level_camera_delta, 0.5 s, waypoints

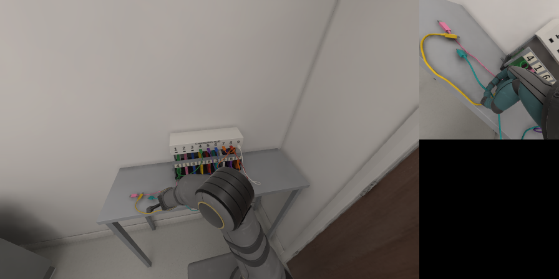R -191 651 377, -5 100 -1, -22 0 98, 0, tips 15 32 90, 16 43 91, 6 38 53. Base. Camera 1542, 0 59 81, 100 0 0

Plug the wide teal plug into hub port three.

R503509496500500498501t501509496i502492495m500500500 B500500500
